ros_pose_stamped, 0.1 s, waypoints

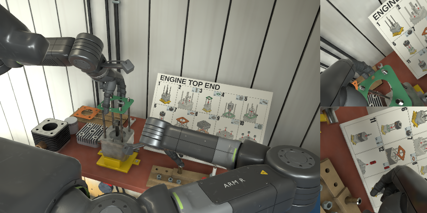R 470 -246 88, 13 -48 -87, 96 27 0, 15, tips 15 25 124, 16 68 125, 7 43 74, -10 40 66, -21 39 60. L 484 -8 241, 0 2 -100, -100 -1 0, 91, tips 14 5 124, 24 -101 125, 6 -101 125, -10 -42 61, -22 -40 55. Base. Camera -107 -326 633, 82 23 -52, 30 -95 5
right_pose: {position: {x: 0.4700, y: -0.2461, z: 0.0878}, orientation: {x: 0.583, y: 0.770, z: -0.158, w: 0.206}}
right_gripper: {position: 0.0154}
right_thumb: {thumb_x: 0.0150, thumb_y: 0.0253, thumb_z: 0.1243}
right_index: {index_x: 0.0155, index_y: 0.0681, index_z: 0.1255}
right_middle: {middle_x: 0.0067, middle_y: 0.0434, middle_z: 0.0742}
right_ring: {ring_x: -0.0098, ring_y: 0.0400, ring_z: 0.0661}
right_little: {little_x: -0.0215, little_y: 0.0387, little_z: 0.0598}
left_pose: {position: {x: 0.4836, y: -0.0078, z: 0.2412}, orientation: {x: -0.712, y: 0.702, z: 0.005, w: 0.006}}
left_gripper: {position: 0.0907}
left_thumb: {thumb_x: 0.0144, thumb_y: 0.0051, thumb_z: 0.1240}
left_index: {index_x: 0.0235, index_y: -0.1005, index_z: 0.1250}
left_middle: {middle_x: 0.0062, middle_y: -0.1006, middle_z: 0.1248}
left_ring: {ring_x: -0.0103, ring_y: -0.0415, ring_z: 0.0606}
left_little: {little_x: -0.0217, little_y: -0.0401, little_z: 0.0553}
base: {forward: 0.0000, left: 0.0000, turn_left: 0.000}

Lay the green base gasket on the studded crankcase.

right_pose: {position: {x: 0.4706, y: -0.2453, z: 0.0884}, orientation: {x: 0.583, y: 0.770, z: -0.158, w: 0.206}}
right_gripper: {position: 0.0152}
right_thumb: {thumb_x: 0.0152, thumb_y: 0.0251, thumb_z: 0.1243}
right_index: {index_x: 0.0154, index_y: 0.0682, index_z: 0.1255}
right_ring: {ring_x: -0.0099, ring_y: 0.0400, ring_z: 0.0658}
right_little: {little_x: -0.0212, little_y: 0.0387, little_z: 0.0598}
left_pose: {position: {x: 0.4839, y: -0.0066, z: 0.2370}, orientation: {x: -0.709, y: 0.700, z: -0.057, w: -0.056}}
left_gripper: {position: 0.0765}
left_thumb: {thumb_x: 0.0148, thumb_y: -0.0012, thumb_z: 0.1249}
left_index: {index_x: 0.0239, index_y: -0.0971, index_z: 0.1261}
left_middle: {middle_x: 0.0062, middle_y: -0.0989, middle_z: 0.1250}
left_ring: {ring_x: -0.0095, ring_y: -0.0408, ring_z: 0.0612}
left_little: {little_x: -0.0214, little_y: -0.0401, little_z: 0.0553}
base: {forward: -0.0002, left: -0.0001, turn_left: 0.000}
